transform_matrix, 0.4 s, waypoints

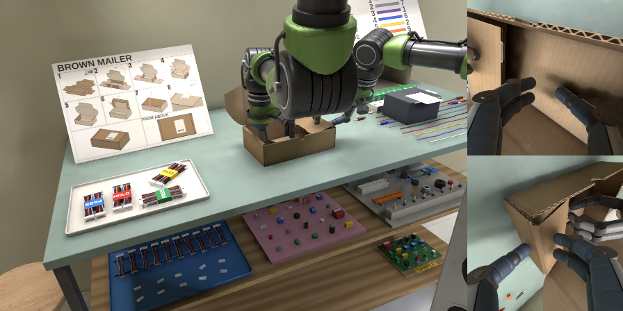R 463 -32 69, 43 55 -72, -2 80 60, 29, tips 0 -28 145, 12 19 145, -12 17 146. L 481 82 31, 10 -55 -83, -14 82 -56, 26, tips 0 22 146, 12 -21 146, -12 -21 147. Base. Camera -289 479 443, 84 -27 -47, -34 -94 -8
right matrix: -0.902 -0.023 0.432 0.463 0.242 0.800 0.549 -0.032 -0.358 0.599 -0.716 0.069; gripper: 0.029; thumb: 0.000 -0.028 0.145; index: 0.012 0.019 0.145; middle: -0.012 0.017 0.146
left matrix: -0.985 -0.139 0.102 0.481 -0.172 0.820 -0.546 0.082 -0.008 -0.555 -0.832 0.031; gripper: 0.026; thumb: 0.000 0.022 0.146; index: 0.012 -0.021 0.146; middle: -0.012 -0.021 0.147
base: 0.000 0.000 0.000

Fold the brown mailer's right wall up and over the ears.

right matrix: -0.879 -0.022 0.477 0.465 0.096 0.970 0.223 -0.026 -0.468 0.242 -0.850 0.051; gripper: 0.035; thumb: 0.000 -0.026 0.146; index: 0.012 0.028 0.148; middle: -0.012 0.025 0.147
left matrix: -0.985 -0.143 0.096 0.478 -0.172 0.815 -0.553 0.080 0.001 -0.561 -0.828 0.022; gripper: 0.040; thumb: 0.000 0.036 0.149; middle: -0.012 -0.020 0.146
